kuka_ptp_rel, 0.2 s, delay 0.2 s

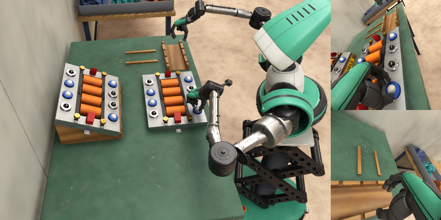R joints 113 76 -91 94 72 -69 36, 583 -441 138, 0 0 -100, 96 -27 0, 47, tips 15 16 124, 24 78 126, 6 79 126, -10 40 65, -21 39 59. L joints 89 51 -78 135 62 -68 42, 405 23 61, 1 0 -100, -71 71 -1, 25, tips 16 -28 124, 25 -68 126, 6 -67 126, -10 -40 66, -21 -39 60. Torso joints 187. Base. Camera 319 1084 1061, 16 -70 -70, -98 -22 0

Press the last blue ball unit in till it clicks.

R: PTP_REL {A1 -0.08, A2 -0.12, A3 -0.06, A4 -0.12, A5 -0.03, A6 0.07, A7 0.02}
R: GRIP(96.0)
R: SET_thumb({thumb_x 0.0, thumb_y -9.4, thumb_z -1.3})
R: SET_index({index_x 0.0, index_y 8.2, index_z -0.9})
R: SET_middle({middle_x 0.0, middle_y 9.8, middle_z -0.9})
L: PTP_REL {A1 5.69, A2 -3.24, A3 3.07, A4 -3.68, A5 6.92, A6 -3.71, A7 -0.42}
L: GRIP(30.5)
L: SET_thumb({thumb_x -0.3, thumb_y 5.9, thumb_z 0.0})
L: SET_index({index_x -0.9, index_y -3.7, index_z -0.1})
L: SET_middle({middle_x 0.2, middle_y -4.5, middle_z -0.4})
